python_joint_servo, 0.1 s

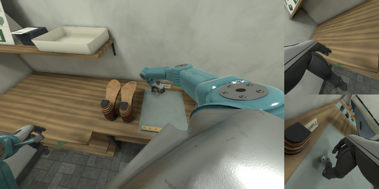R joints 62 45 -83 50 65 -96 154, 419 -512 24, 0 0 -100, -82 -57 0, 19, tips 17 23 107, 17 71 108, 7 43 74. L joints 25 9 -15 120 4 -101 17, 482 184 187, 0 0 -100, -100 0 0, 96, tips 15 12 123, 21 -106 124, 4 -106 125. Torso joints 356. Base. Head -42 49. Camera 109 -52 627, 48 -44 -76, -67 -74 0
right.servo_j([1.084, 0.789, -1.442, 0.877, 1.134, -1.672, 2.689])
right.gripper.move(0.019)
right.move_thumb(0.017, 0.023, 0.107)
right.move_index(0.017, 0.071, 0.108)
right.move_middle(0.007, 0.043, 0.074)
left.servo_j([0.435, 0.156, -0.255, 2.093, 0.070, -1.761, 0.304])
left.gripper.move(0.096)
left.move_thumb(0.015, 0.012, 0.123)
left.move_index(0.021, -0.106, 0.124)
left.move_middle(0.004, -0.106, 0.125)
torso.move(0.356)
base.move(0.000, 0.000, 0.000)
head.move(-0.739, 0.859)

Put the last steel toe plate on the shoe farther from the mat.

right.servo_j([1.073, 0.765, -1.441, 0.835, 1.129, -1.652, 2.676])
right.move_thumb(0.017, 0.023, 0.106)
right.move_index(0.016, 0.072, 0.108)
head.move(-0.737, 0.859)
